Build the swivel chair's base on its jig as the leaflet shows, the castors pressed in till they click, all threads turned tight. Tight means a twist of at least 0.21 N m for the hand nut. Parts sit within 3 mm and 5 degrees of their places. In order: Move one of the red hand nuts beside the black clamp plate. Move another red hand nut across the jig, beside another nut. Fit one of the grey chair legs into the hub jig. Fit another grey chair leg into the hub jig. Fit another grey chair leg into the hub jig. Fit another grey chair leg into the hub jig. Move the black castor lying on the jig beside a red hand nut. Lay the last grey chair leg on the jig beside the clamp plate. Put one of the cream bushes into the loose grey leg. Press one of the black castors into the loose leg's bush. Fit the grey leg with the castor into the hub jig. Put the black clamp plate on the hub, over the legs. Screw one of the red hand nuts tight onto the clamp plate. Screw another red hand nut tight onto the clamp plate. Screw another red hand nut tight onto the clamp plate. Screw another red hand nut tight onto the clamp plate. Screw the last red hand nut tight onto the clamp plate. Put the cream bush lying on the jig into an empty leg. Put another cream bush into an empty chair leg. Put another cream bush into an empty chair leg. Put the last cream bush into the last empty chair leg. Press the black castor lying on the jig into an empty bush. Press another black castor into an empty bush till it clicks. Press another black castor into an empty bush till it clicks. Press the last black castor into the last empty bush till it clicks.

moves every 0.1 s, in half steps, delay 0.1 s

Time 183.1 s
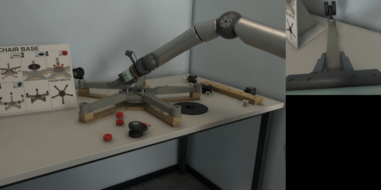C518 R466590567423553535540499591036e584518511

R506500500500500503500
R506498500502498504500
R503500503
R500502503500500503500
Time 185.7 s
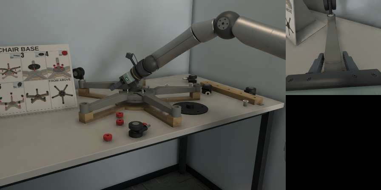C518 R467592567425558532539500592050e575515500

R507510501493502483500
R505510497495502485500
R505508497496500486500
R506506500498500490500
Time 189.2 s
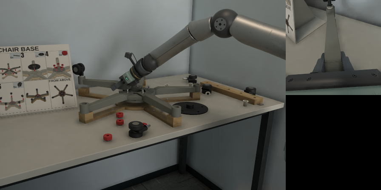C518 R469593566427560533540499592036e574514499

R502498504
R500498506
R498498506
R496496502
R497498500
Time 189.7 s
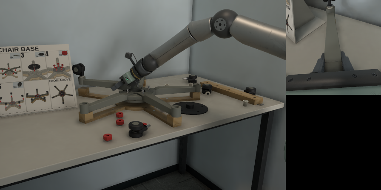C518 R469594567427560533540499592036e574515498

hold
R499500502
hold
hold
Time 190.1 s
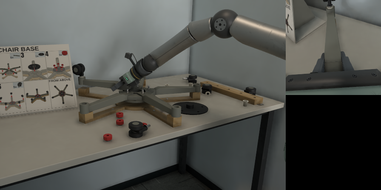C518 R469594566427560533540499592036e574515499

hold
R499500502
R499502502
R499504502
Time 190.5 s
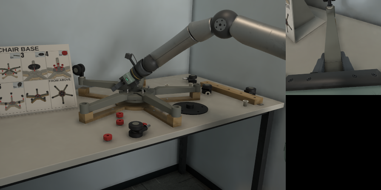C518 R469595567427560533540498592036e574515499

R497508500500500500500
R497510500498500496500
R499510502497498495500
R499506502497500495500
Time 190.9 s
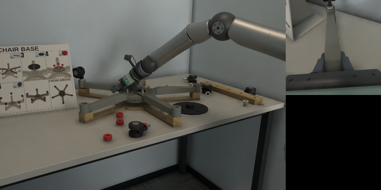C518 R469597566429563531539499592036e571518496

R502506501497500492500
R502508501495500488500
R502510501495500488500
R502508501496500489500
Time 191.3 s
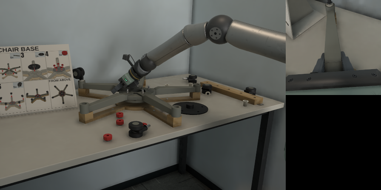C518 R469597566432568530539499592036e568520493

R500508500
R500508500500500494500
hold
hold
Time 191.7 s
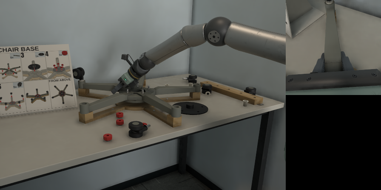C518 R469598566434569529539499592036e567521492

R500504500
R500502500500500497516
hold
hold
R501502498498500499500
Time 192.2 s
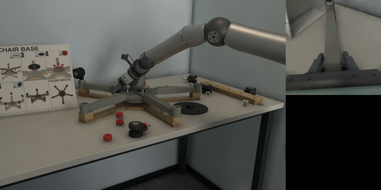C518 R469598567435570529539498592052e567521491

hold
hold
hold
R500490500
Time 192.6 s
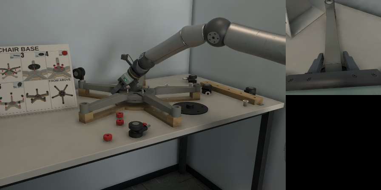C518 R469598566435570529539499592052e567521491

R500476500
R500456500
R500440500
R503434497
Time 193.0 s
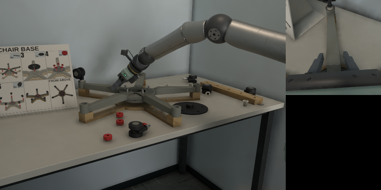C518 R469589566435570529539499592052e567516490

R511438494501498496500
R536452486503494484500
R565472477505488473506
R594494469506482463500
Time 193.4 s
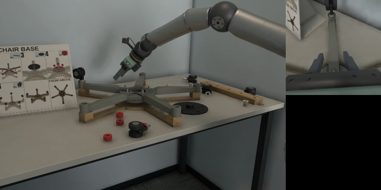C518 R477578563442576528534492594058e569505484

R615510460507478453500
R628514455505474449500
R630514455502472449500
R633514458500470449500e510460458
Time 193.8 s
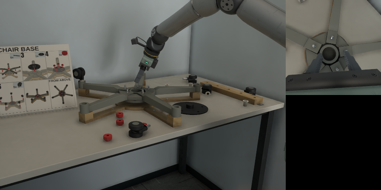C518 R504581554467592523511480597058e573491474

R632514456497470449500
R630514455494470449500
R632512456493468451500
R626510457490470454500
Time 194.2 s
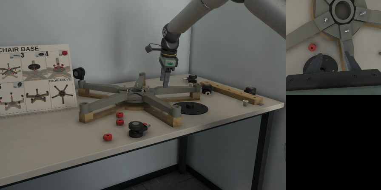C518 R533583544498599515481484597058e575484467

R616508459489472458500
R589506469489478467500
R557504481491486476500
R529504491
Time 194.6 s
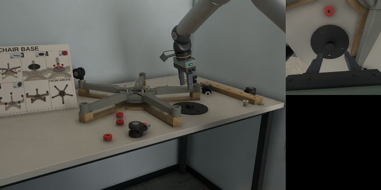C518 R552584538520598510463498593058e577481463

R508502497498498496500
hold
R500502500
hold
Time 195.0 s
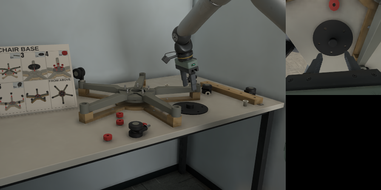C518 R553585537521597509462499592058e577481463

hold
R502512501
R503528503
R503548503
R506560502
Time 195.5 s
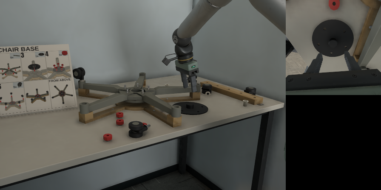C518 R554589538521597509462499592058e575484465

R506562502
R506556502499502502500
R504546501
R503534503
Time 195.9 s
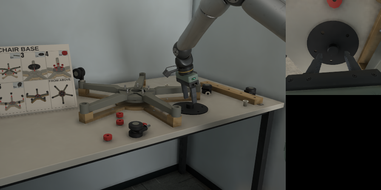C518 R555602538521597508463500593058e572490468

R502524501
R500516500
hold
hold
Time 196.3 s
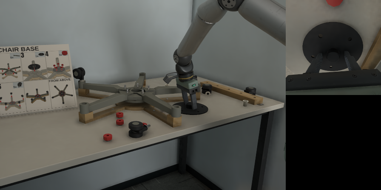C518 R556607538521597508463500593058e571492470

R500500500500500500460
R500500500500500500460
R500500500500500500463
hold
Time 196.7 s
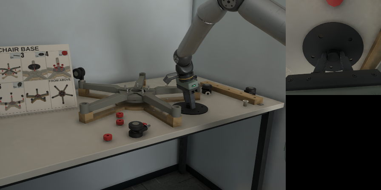C518 R556607538521597508463500593033e570492470

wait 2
R500490500
R497476500500498500500
R490454502500494500500
R480436504500488500500
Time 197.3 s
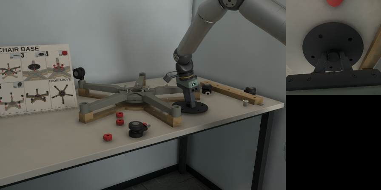C518 R555603538521597509462500592033e572489468

R464420511499478502500
R449412516497468503500
R432424520497458503500
R418444524497450503500
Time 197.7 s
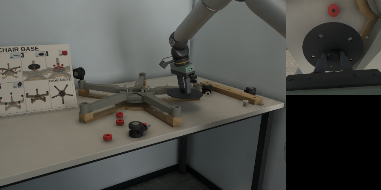C518 R546585541517598511444500583033e576483468

R401468530497440503500
R389486533499432502500
R385498534502430501500
R383502533503428503500
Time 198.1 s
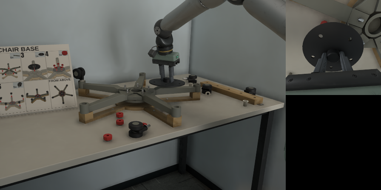C518 R523579548510598516412501547033e573492476

R389504533504432501500
R400506529506438500500
R424516523506452500500
R449522516504468501500
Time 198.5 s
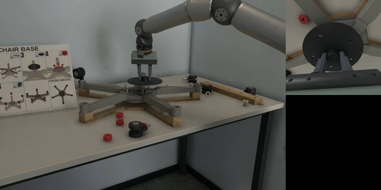C518 R500580554501598522400501500033e568509485

R472524507502484501500
R490520502
hold
R500502500
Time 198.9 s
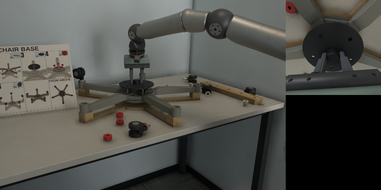C518 R495585556498597523401501489033e566514487

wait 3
R500500500
R500502500
R499504502502498501500
R497506500
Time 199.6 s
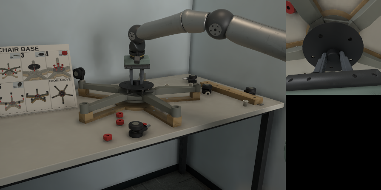C518 R495585556498597523401500489033e566514487

R498508499
R500514500
R500516500
R500516500
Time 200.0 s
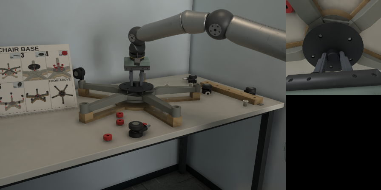C518 R495588556497597523401500489033e566515487

R500514500
R500512500
R500508500
hold
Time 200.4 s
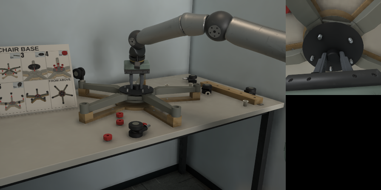C518 R495591556497597523401500489033e566516487

hold
R500502500500500500521
hold
hold
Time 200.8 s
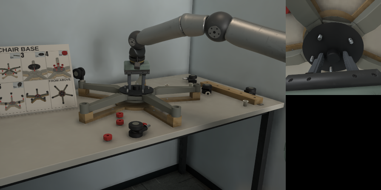C518 R495591556497597523401500489054e566517487

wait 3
R500490500
R501480498500498500500
R508470494500488497500
R516470488498474493500
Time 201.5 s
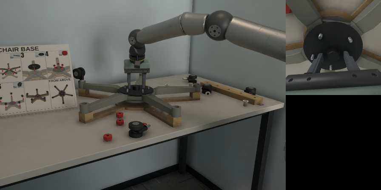C518 R495588555497597523401500487054e567513486

R528478477494454489500
R540490466492436485500
R550498461492426485500
R553502458492420485500
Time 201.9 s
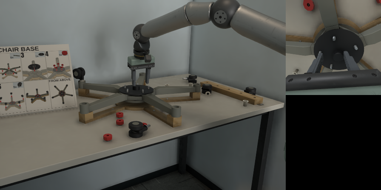C518 R502584550498598518414507449054e572499484

R553504458491418486500
R551504457489416488500
R553504458488416489500
R553504458489418491500
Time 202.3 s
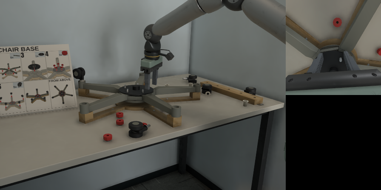C518 R513585541498599511455509411054e579490485

R550502459490422494500
R546502463491428495500
R534502474493446496500e524480503
R520502483494466498500
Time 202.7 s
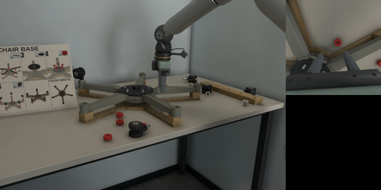C518 R525586532500600502519502402054e589480487

R509502492497482500500
hold
hold
R500500500
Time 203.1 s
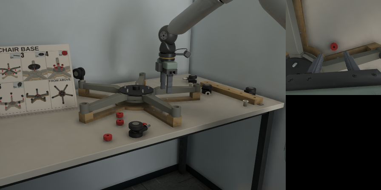C518 R526586530500600501531501405054e591480487

R500500500498500499500
R498504499498488499500
R498510499500474500500
R500520500500454500500
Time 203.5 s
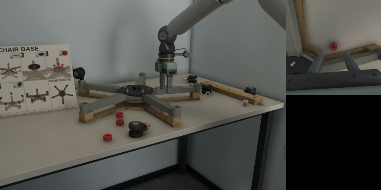C518 R526587530500600500540500408054e591480488

R498530499500438500500
R497542500500442500500
R498552499500456500500
R498556499500474500500
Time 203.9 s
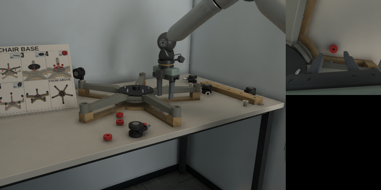C518 R526595530500600500571500430054e590484492

R500554500
R500546500
R500536500502500501500
R500524500
